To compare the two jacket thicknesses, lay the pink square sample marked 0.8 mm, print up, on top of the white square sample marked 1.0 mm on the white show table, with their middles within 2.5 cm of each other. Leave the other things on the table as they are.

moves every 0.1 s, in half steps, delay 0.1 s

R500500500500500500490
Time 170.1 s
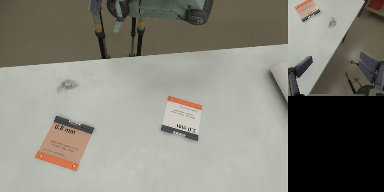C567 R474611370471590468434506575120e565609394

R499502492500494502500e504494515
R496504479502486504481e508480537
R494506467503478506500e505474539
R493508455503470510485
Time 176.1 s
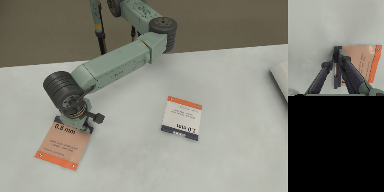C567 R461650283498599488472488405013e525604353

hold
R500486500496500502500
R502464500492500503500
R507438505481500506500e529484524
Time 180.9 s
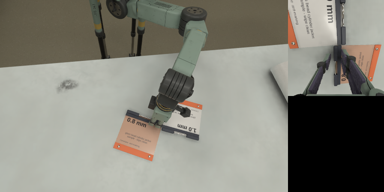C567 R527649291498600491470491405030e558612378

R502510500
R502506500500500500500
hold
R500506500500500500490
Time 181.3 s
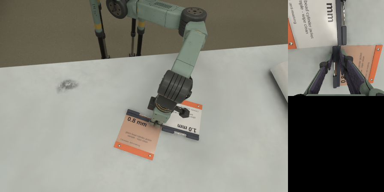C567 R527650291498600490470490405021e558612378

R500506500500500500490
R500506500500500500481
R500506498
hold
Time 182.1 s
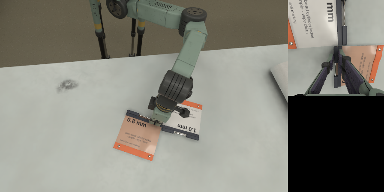C567 R527650291497600491470490405013e558613379

R500470500492500499500
R502446502482496502500
R503432504473492505500
R505428507471488505500
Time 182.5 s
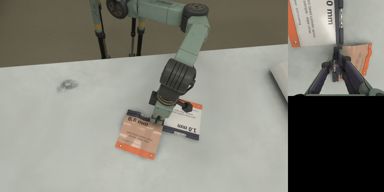C567 R527640291496597478473478406013e561609384

R507428507471486503500e517488540
R509434507473486503500
R513438508473484503500
R523440511474482501500
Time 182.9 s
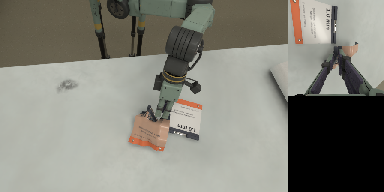C567 R529624293499590457485458411013e564606394

R529444511474484501500
R543456515472484501500
R554472519472484499500
R562492521474484497500
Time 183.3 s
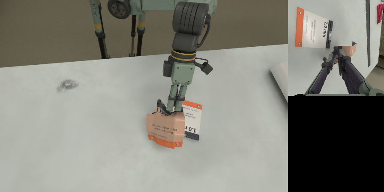C567 R539615296505579439496440420013e569607407

R564510522480486498500
R558516517488488501500
R543516511496492502500
R523512507
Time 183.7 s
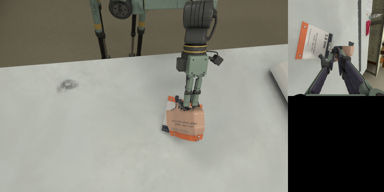C567 R551617300511573432502432427013e572613417

hold
hold
hold
R500500500
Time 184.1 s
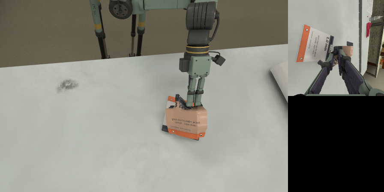C567 R552618300512573433503432427013e573613418

R502502502502500500500
R509518505510500501500
R517538510518500502500
R524550519526500505500
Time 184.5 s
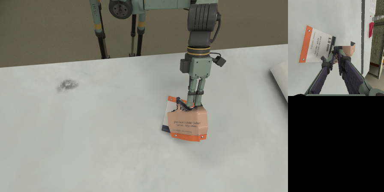C567 R554622301511578438503437422013e573613417

R527552525532500506500
R529552528534500506500
R528550532536498506500
R526548533536498506500
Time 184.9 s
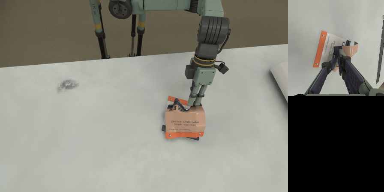C567 R560634308507591459506459409013e572613414

R524546531534500506500
R521550529534500506500
R517550524534500506500
R511538511526500505500
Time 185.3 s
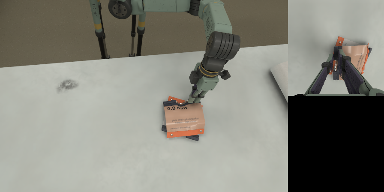C567 R565645314502599484507484402013e571613409

R504522502514500502500
R502510500
hold
R500500500500500500500
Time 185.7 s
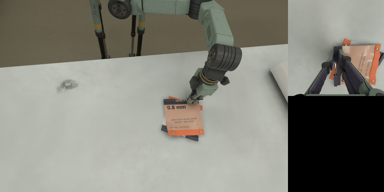C567 R565648314501599490507490401013e571613407

hold
R500500500500500500517
hold
hold
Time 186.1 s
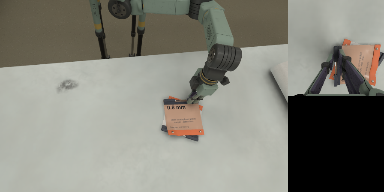C567 R565648314501600490507490401020e571613407

hold
hold
hold
R500498500
R498484502496500500500
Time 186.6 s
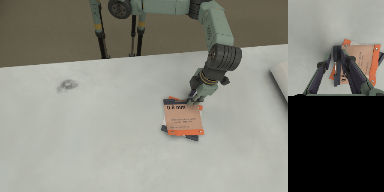C567 R565648314501600490507490401030e571613407

R498468504490500499516
R495452511480500496500e506494535
R490442517472500495530e509500556
R485442524468500494500
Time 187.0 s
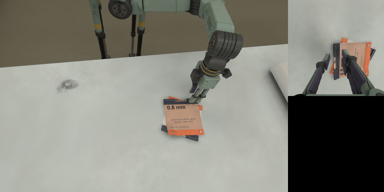C567 R564638316504597476507476403041e572612414

R480444530466500494534
R478448536466500494500
R475454537468500494531
R473460541468500494500
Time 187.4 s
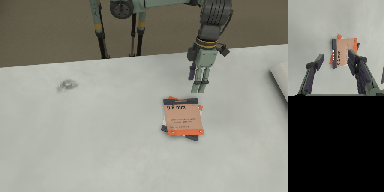C567 R559626324509587452505452413076e573614431

R471464543470502496515
R475470537474502497500
R481480528480500498500
R488490515490500499500
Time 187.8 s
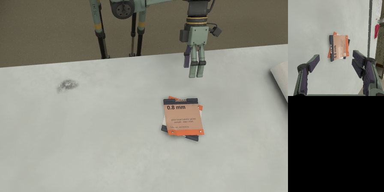C567 R554619332512575435503435424091e573620445

hold
R500500500
hold
hold
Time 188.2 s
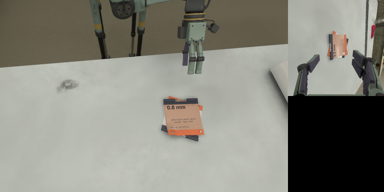C567 R553619333512575435503434425091e573620445

hold
hold
hold
hold
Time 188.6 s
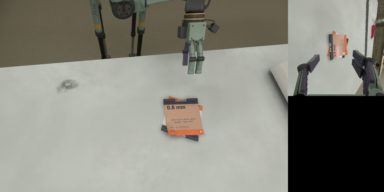C567 R553619333512575435503434425091e573620445

hold
hold
hold
hold
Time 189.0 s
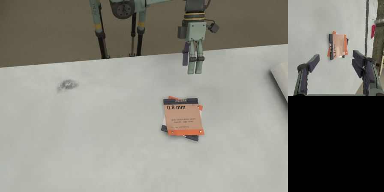C567 R553619333512575435503434425091e573620445

done
